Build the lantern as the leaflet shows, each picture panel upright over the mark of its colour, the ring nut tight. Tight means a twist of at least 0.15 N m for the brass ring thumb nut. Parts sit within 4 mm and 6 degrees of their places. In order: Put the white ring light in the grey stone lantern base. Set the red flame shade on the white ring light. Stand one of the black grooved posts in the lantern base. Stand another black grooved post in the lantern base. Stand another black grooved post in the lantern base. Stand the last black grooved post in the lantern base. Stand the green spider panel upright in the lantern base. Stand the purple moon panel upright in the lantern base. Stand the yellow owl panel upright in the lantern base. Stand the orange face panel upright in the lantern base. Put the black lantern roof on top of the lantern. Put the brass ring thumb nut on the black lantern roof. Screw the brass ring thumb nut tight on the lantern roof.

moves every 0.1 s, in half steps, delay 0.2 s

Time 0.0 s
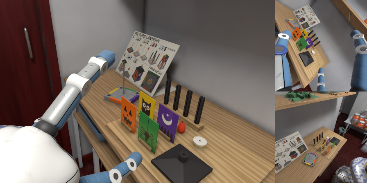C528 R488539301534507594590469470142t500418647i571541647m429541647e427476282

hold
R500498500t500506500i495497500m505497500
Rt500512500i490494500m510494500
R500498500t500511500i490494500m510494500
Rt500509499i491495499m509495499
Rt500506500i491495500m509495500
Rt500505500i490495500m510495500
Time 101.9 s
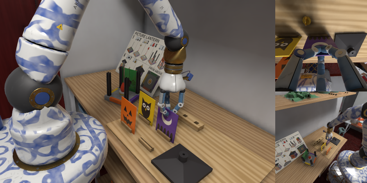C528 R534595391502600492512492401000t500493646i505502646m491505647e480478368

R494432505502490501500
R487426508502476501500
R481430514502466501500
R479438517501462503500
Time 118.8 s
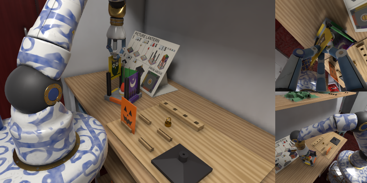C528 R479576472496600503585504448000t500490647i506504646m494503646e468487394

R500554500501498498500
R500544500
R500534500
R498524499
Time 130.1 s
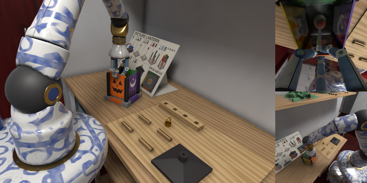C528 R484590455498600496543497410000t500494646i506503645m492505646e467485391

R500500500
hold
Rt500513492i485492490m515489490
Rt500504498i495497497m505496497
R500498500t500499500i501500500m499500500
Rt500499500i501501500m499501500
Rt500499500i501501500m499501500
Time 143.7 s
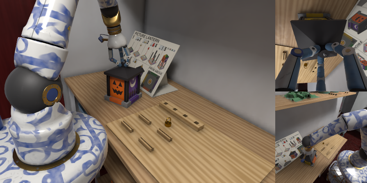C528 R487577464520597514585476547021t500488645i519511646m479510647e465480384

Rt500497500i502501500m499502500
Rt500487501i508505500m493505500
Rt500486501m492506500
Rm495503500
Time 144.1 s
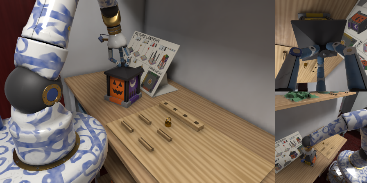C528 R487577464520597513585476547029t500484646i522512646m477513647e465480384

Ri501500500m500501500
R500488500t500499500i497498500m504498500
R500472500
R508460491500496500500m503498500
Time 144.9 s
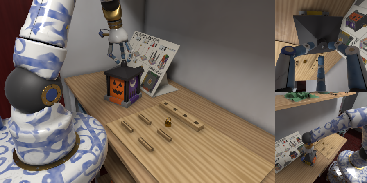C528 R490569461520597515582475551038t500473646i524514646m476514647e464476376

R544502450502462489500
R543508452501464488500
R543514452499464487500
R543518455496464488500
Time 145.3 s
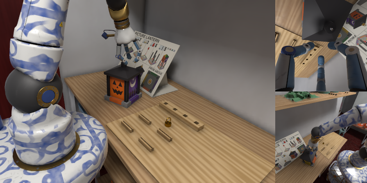C528 R501569450523594524561467572038t500473646i524514646m477513647e463472366

R542522454495464487500
R541526455494464488500
R540530457491464489500
R538532458488464489500
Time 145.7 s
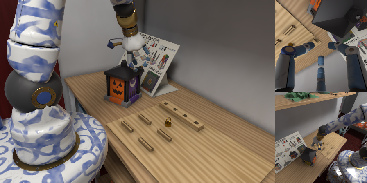C528 R509573440525593527537465586038t500473646i524514646m477513647e464471361

R537534460488464489500
R537536460486464493500
R536536462485464494500e541512497
R535536463483466496500
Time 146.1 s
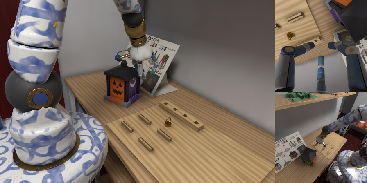C528 R516579433525593526514470594038t500473646i524514646m477513647e469472361

R534536465482466497500
R533538467480466501500
R533540467481466504500
R532538468482466505500
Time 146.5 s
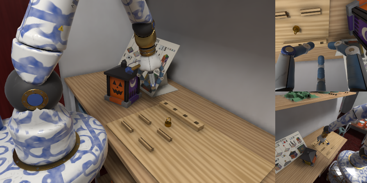C528 R524588424520596519486484598038t500473646i524514646m477513647e479475360

R532536468483466507500
R532538468482468509500
R530538470483468510500
R530540470485468511500
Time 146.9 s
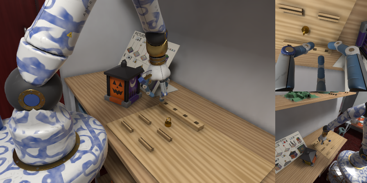C528 R531597417511599510463495593038t500473646i524514646m477513647e490481360

R532540468486468513500
R532542468488474511500
R529540472493484507500
R519530479498492503500
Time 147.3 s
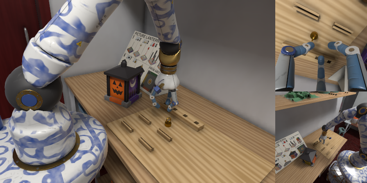C528 R536604411502600502445499584038t500473646i524514646m477513647e502489359

R510514490
hold
hold
hold
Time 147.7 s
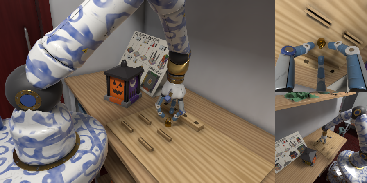C528 R540609408499600500440499580038t500473646i524514646m477513647e505492358

R497514501
R496530502499500497500
R498542503
R499540502t500502500i499499500m502499500
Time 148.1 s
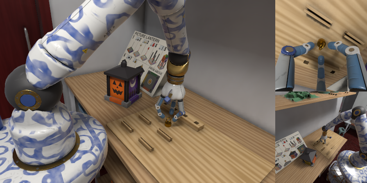C528 R539613408500600500440500580038t500473646i524514646m477513647e506493360

R500532500500502500500t500504500i497498500m504498500
R500522500t500504500m504498500
R500510500t500504500i497498500m504497500
Rt500504500i497498500m504497500
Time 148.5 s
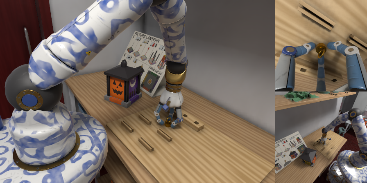C528 R539619408500600500441500581032t500476646i521512646m479512647e508497362

Rt500504500i497498500m504497500
Rt500504500i496498500m505498500
Rt500499500m502499500
Rt500501500i499500500m502499499
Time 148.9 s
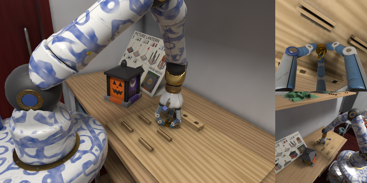C528 R539619408501600500441500581025t500479647i518510647m483510647e509497362

Rt500505498i495497498m507496497
Rt500510496i490494495m512493494
Rt500511495i486493493m515492492
hold
R500500500
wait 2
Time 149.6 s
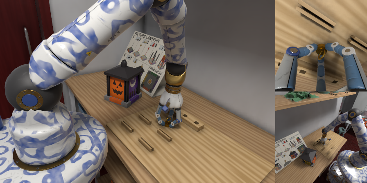C528 R539620408501600500441500581021t500482646i517510646m485509646e509497362

R495480504500498500500
R489460512500494500500
R479446524500484500500
R469442537500474500500
R464442541500466500500
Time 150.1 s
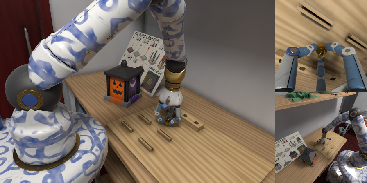C528 R537613411501600500437500578021t500482646i517510646m485509646e505493362

R462444542499464502500
R462446542499462502500
R462448544500462500500
R462452544500464500500
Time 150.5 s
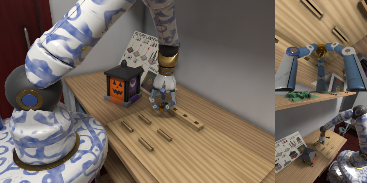C528 R530602418501600500422501562021t500482646i517510646m485509646e500488362

R461452546499464502500
R461452546499464502500
R461454546502462501500
R458456546502462501500m514494493
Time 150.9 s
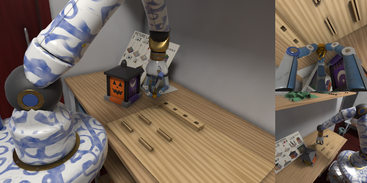C528 R522592428501600500408501539021t500482646i517510646m485509646e496486364

R459456549500464500500
R458458551500464500500
R456460550500462500500
R456462550499462502500
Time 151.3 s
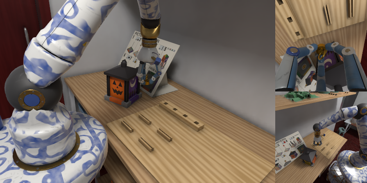C528 R512582439501600500400501510021t500482646i517510646m485509646e494486367

R455464551499464502500
R456466553502464501500e502514528
R454466553502462501500
R452470555502462501500
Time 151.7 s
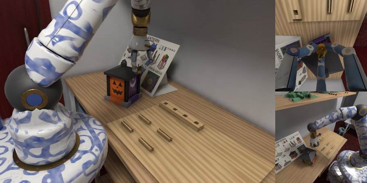C528 R504575449500600500401500486021t500482646i517510646m485509646e493487373

R451474556500466500500
R456478550500474500500
R463486543500486500500
R475500529502494501500
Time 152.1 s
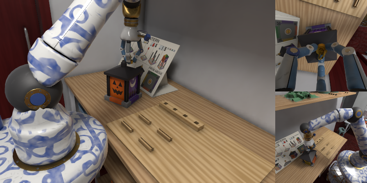C528 R494569460500600500408500461021t500482646i517510646m485509646e492491381

R487510515
R497508505
hold
hold
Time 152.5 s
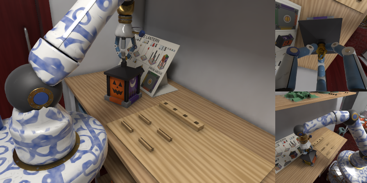C528 R490569465500600500410500457021t500482646i517510646m485509646e491493385

hold
R498500499
R498504499
R500508500
R500510500
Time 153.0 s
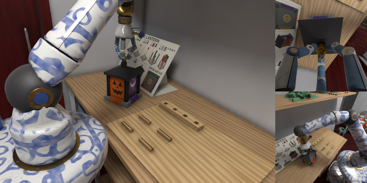C528 R490570465500600500410500457021t500482646i517510646m485509646e491493385

R500508500
R500508500
R500508500
hold
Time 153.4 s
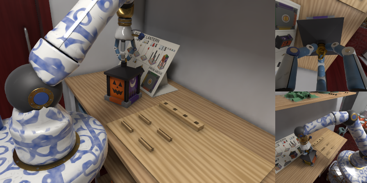C528 R490572465500600500410500457021t500482646i517510646m485509646e492493385

R500498500
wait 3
Ri486494493
hold
R501500498500508500500t501508497i487495494m513495494
R501500498500528500500
R501500498498554499500i488495494m512495494
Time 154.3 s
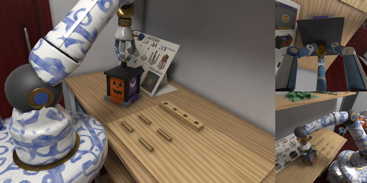C528 R490572465500600500409500458021t500482646i517510646m485509646e492493385

R501500498498584499500m511495495
R501500498500604500500t501507497
R501500498500612500500t501507497
R501500498498612499500
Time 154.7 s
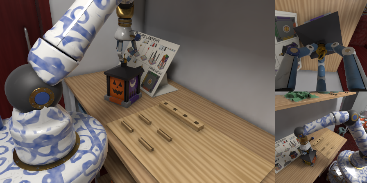C528 R490572465500600500400500502021t500482646i517510646m485509646e488491386

R501500498498612499500
R501500498500612500500
R499500497500614500500
R499500497500612500500t501507497i488496495
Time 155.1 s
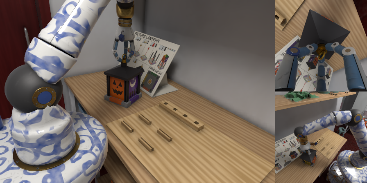C528 R490572465500600500440500580021t500482646i517510646m485510646e482488387

R499500497500610500500
R499500497500612500500
R499502497497610501500e485496504
R499502497497612501500
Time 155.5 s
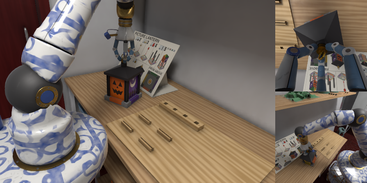C528 R490572465500600500506500600021t500482646i517511646m485510646e477486388

R499502497500610500500
R498500499500612500500
R498500499500612500500
R498502499498610499500
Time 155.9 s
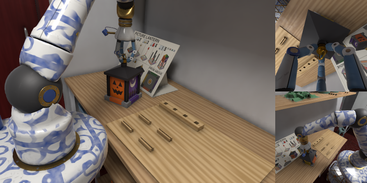C528 R490572464499600500582501557022t500482646i518511646m485510646e473485388

R498502499498610499500
R498502499500612500500
R498502499500612500500
R500502500498612499500
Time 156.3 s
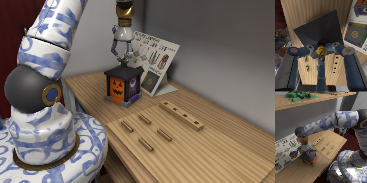C528 R489572465499600501598501480021t500482646i518510646m485510646e468484390

R500502500497612501500
R500502500500612500500
R500502500500612500500
R500502500498612499500t501506498m509494496
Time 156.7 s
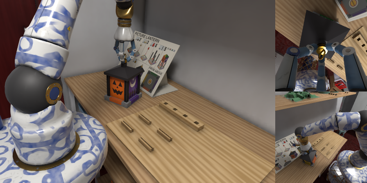C528 R489572465499600501562501422021t500482646i518510646m485510646e464484391

R500502500498612499500
R501504498498602499500e471506514
R501506498497580501500t501507497i486496494m510495495e438516530
R500504500499556502500e417524540
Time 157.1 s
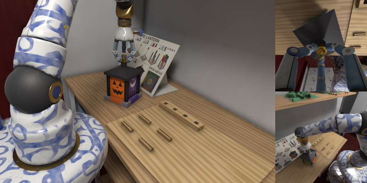C528 R489572465500600501487501401022t500481646i517510646m485509646e459485393

R500502500500530500500
Rt501507497i489496495m511496495
hold
R498502499
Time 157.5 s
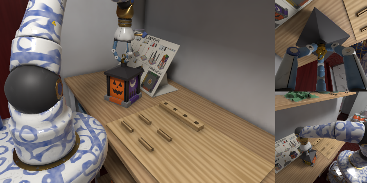C528 R489572465500600501453501411021t500481646i516510646m484508646e448487398

R500500500500500500500
hold
hold
hold
Rt501505498i492496497m508497497
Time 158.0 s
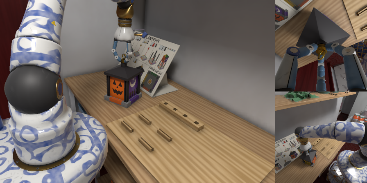C528 R489572465500600501453501412021t500482646i517510646m484509646e448487398

R498502499498498499500t500502499i497499499m503499499e487506508
R498502499498480499500t500499500i501500500m499500500e488504506
R498502499500456500500t500499500i501501500m499501500
R501502498500424500500t500498500i501501500m498502500
R500500500501402498500t500498500i502501500m498502500
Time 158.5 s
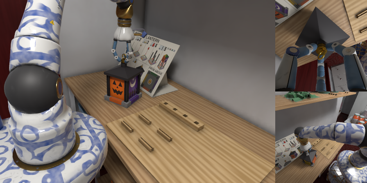C528 R489572465500600500473500404025t500480646i518512646m482509647e447488399

R500500500503390499500t500496500i503502500m497502500
R500500500503388499500t500497500i503501500
R501498498501388498500m497502500
R500498500500388500500t500499500i501499500
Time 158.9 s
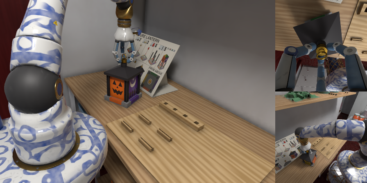C528 R489572465500600501540501408031t500476646i521513646m480511647e451486396

R500500500500388500500t500499500
R500500500502388501500
R498498499503388499500
R501498498503388499500
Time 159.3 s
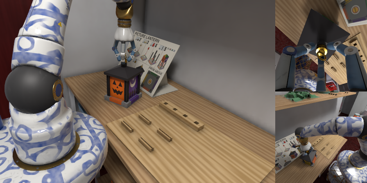C528 R489572465500600501594500465034t500475646i522512646m478512647e456485394

R501500498500390500500
R501500498500390500500
R500500500500390500500
R500500500500388500500
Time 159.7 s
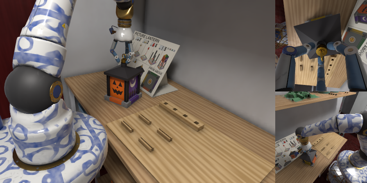C528 R489572465499600502590500544034t500475646i522512646m478512647e461484392

R502500501500390500500
R500498500503390499500
R501498498503388499500
R501500498500388500500
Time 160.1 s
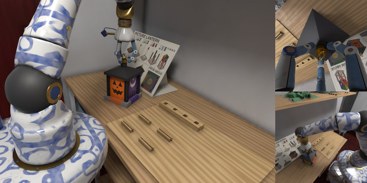C528 R489572465499600502530499595034t500475646i522512646m478512647e465484391

R500500500500390500500e513506499
R500500500500390500500
R498500499501388498500
R501500498501388498500
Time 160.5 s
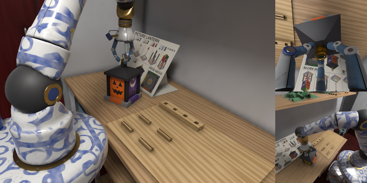C528 R489572465499600501453499588034t500475646i522512646m478512647e468485390

R500500500500386500500
R500498500500388500500
R500500500500390500500
R500500500503390499500
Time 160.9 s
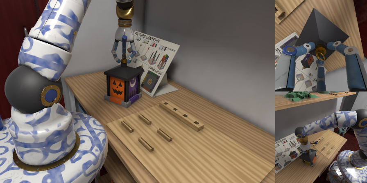C528 R489572465499600500401499516034t500475646i522512646m478512647e473486389

R500500500503388499500
R500500500501392498500t500502500i498499500m503499500
R500500500500410500500t500504500i496498500m505498500
R500498500500434500500t500504500
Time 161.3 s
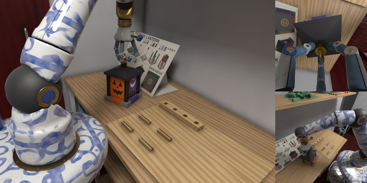C528 R489572465500600500418500443032t500476646i521512646m479512647e477487388

R501498498500466500500t500504500i496498500m505497500
R498500499500496500500t500504500i496498500m505497500
R498500499500524500500t500499500m505497500
R498500499500548500500t500502499i499499499m502498498
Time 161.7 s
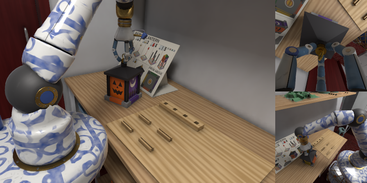C528 R490572465500600500432500427024t500479647i518510646m483510647e479487387

R500500500500576500500t500505497i494498497m506496496
R503500499499598502500t500510496i490496495m508494495
R500500500499608502500t500510496i489495495m510492495
R500500500500612500500i490495496
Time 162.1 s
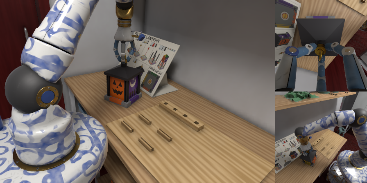C528 R489572465499600500402499478022t500480646i516509646m485510646e476486388

R501500498500612500500i491494496
R501500498499612502500
R501500498497612501500m509491495
R501500498497612501500
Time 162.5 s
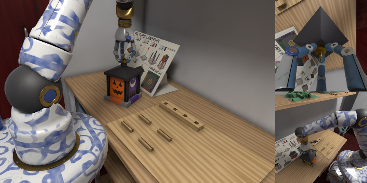C528 R489572465499600501411498546021t500480646i516509646m485510647e472485389

R499500497499610502500
R499500497499610502500
R499500497497610501500
R499500497497610501500
